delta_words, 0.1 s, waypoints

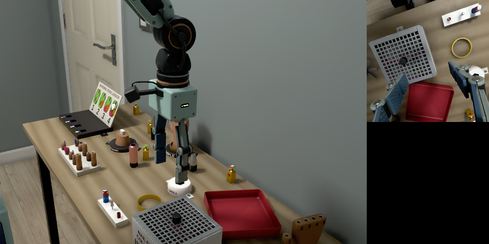R -15 391 664, -1 100 -1, -53 0 85, 79. Base. Camera 575, 1 40 92, 100 -3 0

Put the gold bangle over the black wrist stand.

R left 6 down 14 away 7 tipaway 1 ccw 2 B500500500
